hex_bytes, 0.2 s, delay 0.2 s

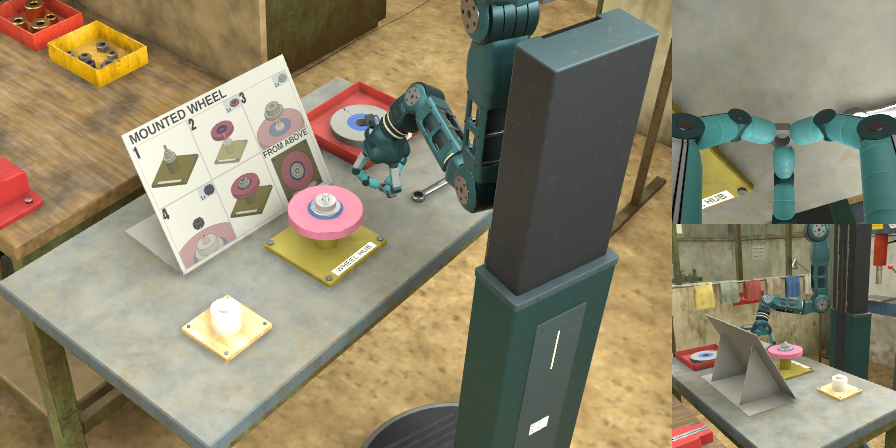R 116 1352 1716, 0 100 0, 99 0 -16, 14, tips 0 -17 135, 12 7 136, -13 7 136. Base. Camera 1392, 1 65 76, 100 -1 0

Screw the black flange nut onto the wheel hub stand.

8008017A78008017F2FF0800800800800800800800800800800800800
